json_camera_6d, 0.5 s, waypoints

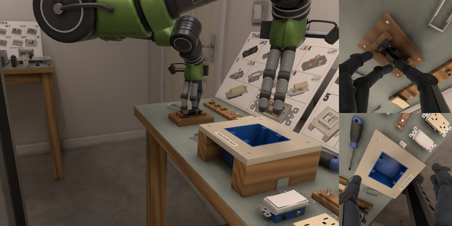R 204 -34 531, -3 95 32, -48 26 -84, 126, tips 0 -75 146, 12 74 147, -12 74 147. L 80 -22 890, 2 94 33, 43 -31 85, 20, tips 0 7 145, 12 -49 147, -12 -11 145. Base. Camera 310, 2 -95 -32
{"right": {"position": [0.204, -0.034, 0.531], "rotation": [0.878, 0.177, -0.444, -0.477, 0.265, -0.838], "gripper": 0.126, "thumb": [0.000, -0.075, 0.146], "index": [0.012, 0.074, 0.147], "middle": [-0.012, 0.074, 0.147]}, "left": {"position": [0.080, -0.022, 0.890], "rotation": [-0.903, -0.125, 0.411, 0.429, -0.309, 0.849], "gripper": 0.020, "thumb": [0.000, 0.007, 0.145], "index": [0.012, -0.049, 0.147], "middle": [-0.012, -0.011, 0.145]}, "base": [0.000, 0.000, 0.000]}

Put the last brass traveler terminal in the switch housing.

{"right": {"position": [0.204, -0.034, 0.531], "rotation": [0.878, 0.177, -0.444, -0.477, 0.264, -0.838], "gripper": 0.126, "thumb": [0.000, -0.075, 0.146], "index": [0.012, 0.074, 0.147], "middle": [-0.012, 0.074, 0.147]}, "left": {"position": [0.081, -0.034, 0.888], "rotation": [-0.903, -0.125, 0.411, 0.429, -0.309, 0.849], "gripper": 0.020, "thumb": [0.000, 0.006, 0.144], "index": [0.012, -0.050, 0.147], "middle": [-0.012, -0.013, 0.146]}, "base": [0.000, 0.000, 0.000]}
